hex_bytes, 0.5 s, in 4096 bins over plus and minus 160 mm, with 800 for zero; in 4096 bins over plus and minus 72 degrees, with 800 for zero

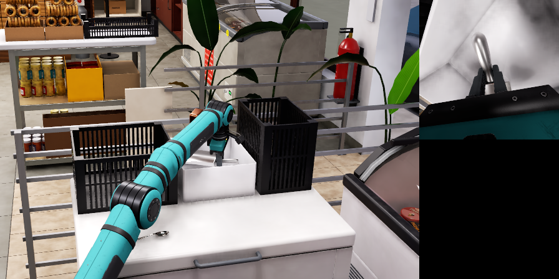R 64 891 1968, 6 96 28, -25 28 -93, 16. Camera 1756, 1 38 93, 100 -3 0

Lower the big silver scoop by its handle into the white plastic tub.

8148B8A56800800800FFF
